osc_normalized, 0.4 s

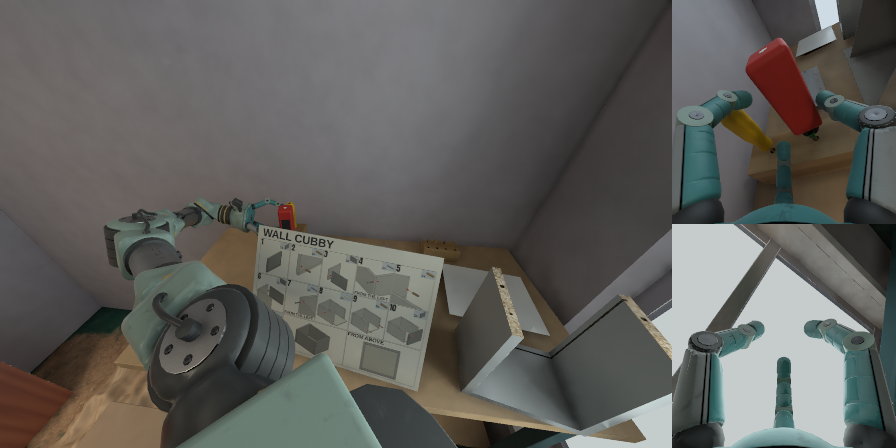R 399 -300 730, 50 -43 -75, 61 79 -5, 50, tips 0 -33 147, 29 17 147, -28 16 147. L 240 673 961, 83 -53 -18, -54 -84 4, 78, tips 0 47 146, 40 -23 146, -40 -24 146. Base. Head 57 36. Camera 70 76 1386, 44 68 -59, 84 -55 0

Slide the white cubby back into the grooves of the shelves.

[0.000, 0.000, 0.000, 0.000, 0.000, 0.000, 0.30, 0.000, 0.000, 0.000, 0.000, 0.000, 0.000, 0.000, 0.000, 0.000, -0.150, 0.115, 0.005, 0.624, 0.009, -0.034, 0.04, 0.000, -0.048, 0.000, -0.042, 0.023, 0.000, 0.048, 0.026, -0.002, 0.000, 0.000, 0.000, 0.000, 0.000]
